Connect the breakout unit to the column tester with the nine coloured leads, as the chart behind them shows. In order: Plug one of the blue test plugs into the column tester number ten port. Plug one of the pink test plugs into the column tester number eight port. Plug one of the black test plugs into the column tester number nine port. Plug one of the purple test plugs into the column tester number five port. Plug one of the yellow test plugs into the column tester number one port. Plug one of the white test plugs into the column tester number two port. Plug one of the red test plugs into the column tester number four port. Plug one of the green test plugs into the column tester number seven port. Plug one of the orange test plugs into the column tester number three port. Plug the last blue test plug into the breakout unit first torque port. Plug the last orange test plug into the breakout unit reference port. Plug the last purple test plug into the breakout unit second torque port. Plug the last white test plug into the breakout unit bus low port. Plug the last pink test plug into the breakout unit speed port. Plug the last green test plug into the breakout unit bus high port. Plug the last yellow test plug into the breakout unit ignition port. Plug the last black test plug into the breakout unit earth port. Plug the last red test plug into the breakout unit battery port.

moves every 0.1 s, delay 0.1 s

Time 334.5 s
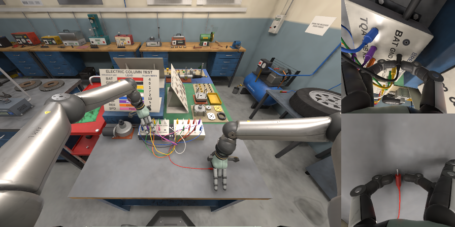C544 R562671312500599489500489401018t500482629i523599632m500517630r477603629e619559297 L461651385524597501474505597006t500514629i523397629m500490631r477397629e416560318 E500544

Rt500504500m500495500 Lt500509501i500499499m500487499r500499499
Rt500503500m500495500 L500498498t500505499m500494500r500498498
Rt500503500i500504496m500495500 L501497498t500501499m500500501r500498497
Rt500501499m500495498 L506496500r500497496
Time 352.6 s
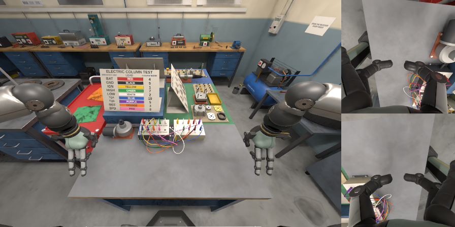C544 R590622317500600500500500400022t500479629i523602629m500519631r477602629e639536265 L408622316501600500500500600022t500521629i523398629m500481631r477397629e360538263 E500544

hold
hold
hold
hold
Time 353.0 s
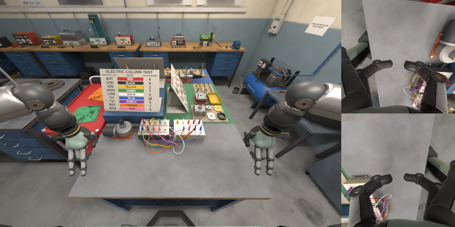C544 R590622317500600500500500400022t500479629i523602629m500519631r477602629e639536265 L408622316501600500500500600022t500521629i523398629m500481631r477397629e360538263 E500544

hold
hold
hold
hold
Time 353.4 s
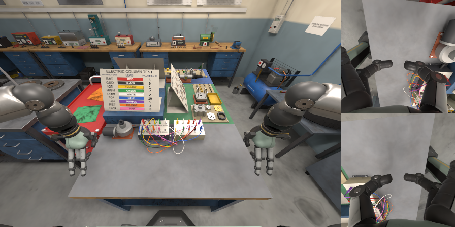C544 R590622317500600500500500400022t500479629i523602629m500519631r477602629e639536265 L408622316501600500500500600022t500521629i523398629m500481631r477397629e360538263 E500544

done
